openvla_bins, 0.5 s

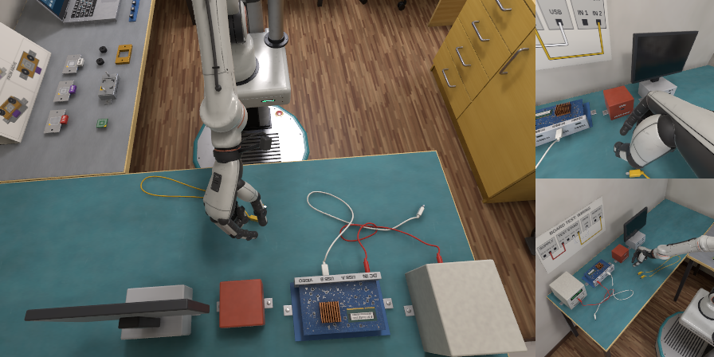R -29 122 764, 50 60 62, -58 77 -27, 6, tips 22 46 176, 22 84 178, 9 62 106, -14 57 94, -30 55 85. Base. Camera 841, -4 -43 -90

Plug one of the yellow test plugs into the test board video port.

97 89 160 112 102 69 13 128 128 128 128 130 128 128 128 128 128 128 128 128 128 128 128 128 128
